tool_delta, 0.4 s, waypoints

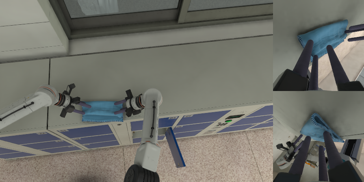R -107 1109 341, -75 66 -2, 66 75 2, 44. L -286 1105 347, 57 82 1, 82 -57 3, 46. Camera 2153, 0 93 37, 100 0 0

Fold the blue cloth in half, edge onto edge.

R499514512499499500491 L502489520499501501488
